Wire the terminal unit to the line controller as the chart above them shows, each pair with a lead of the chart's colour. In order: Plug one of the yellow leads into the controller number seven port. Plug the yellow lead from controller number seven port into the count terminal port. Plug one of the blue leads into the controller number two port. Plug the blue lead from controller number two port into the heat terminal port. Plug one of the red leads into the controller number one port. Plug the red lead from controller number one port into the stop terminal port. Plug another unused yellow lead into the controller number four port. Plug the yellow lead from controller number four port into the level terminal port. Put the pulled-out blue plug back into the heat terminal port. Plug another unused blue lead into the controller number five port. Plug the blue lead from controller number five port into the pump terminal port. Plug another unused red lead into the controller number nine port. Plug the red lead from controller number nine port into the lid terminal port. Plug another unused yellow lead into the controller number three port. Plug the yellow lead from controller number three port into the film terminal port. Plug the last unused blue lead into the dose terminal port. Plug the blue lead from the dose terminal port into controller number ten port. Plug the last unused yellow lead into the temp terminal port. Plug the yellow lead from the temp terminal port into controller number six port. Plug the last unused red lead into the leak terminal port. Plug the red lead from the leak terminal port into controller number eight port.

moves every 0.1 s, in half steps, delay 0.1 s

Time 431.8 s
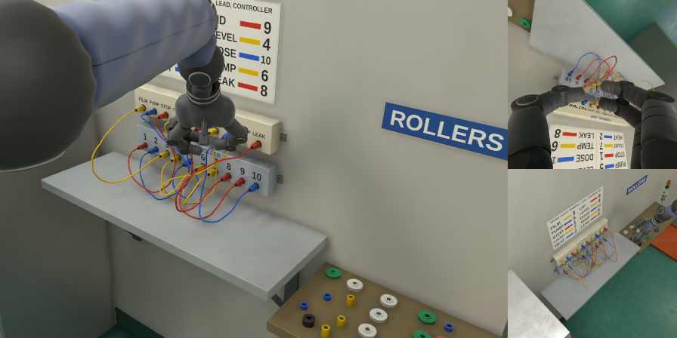C526 R480605489500582557400500500022t500477658i515522660m485521660e457525333

done
